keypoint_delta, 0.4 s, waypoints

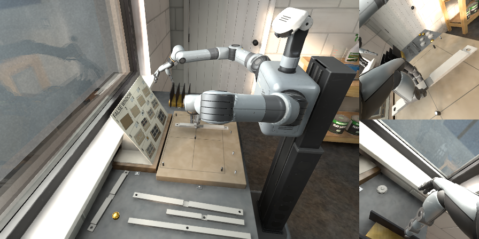R -114 589 1320, 0 100 -1, -99 0 13, 96, tips 17 -13 122, 29 106 123, 6 107 125, -18 107 121. L 86 664 914, 0 100 1, -19 1 -98, 18, tips 17 -26 123, 25 -61 125, 6 -60 124, -14 -59 121. Base. Camera 718, -1 57 82, 100 1 0

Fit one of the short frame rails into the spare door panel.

R500500498500501504500501502t500500500i500500500 L496499598503500515499499488t503468488i499517493m500507497r500506498 B500500500
